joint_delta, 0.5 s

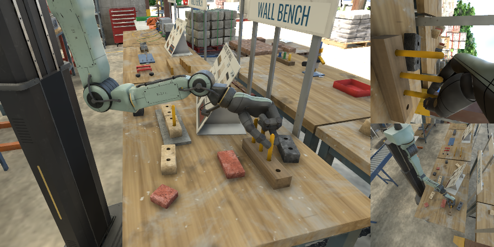R joints 4 -1 106 -9 -43 -51, 656 -94 967, 47 -63 -62, 83 55 8, 0, tips 19 41 149, 22 68 150, 8 52 83, -13 50 74. Torso joints 752. Base. Camera 512 -701 1359, -15 86 -49, 99 15 -4

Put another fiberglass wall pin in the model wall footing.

R474504602458388535500t501504499i500496499m500500500r500500500 B500500500
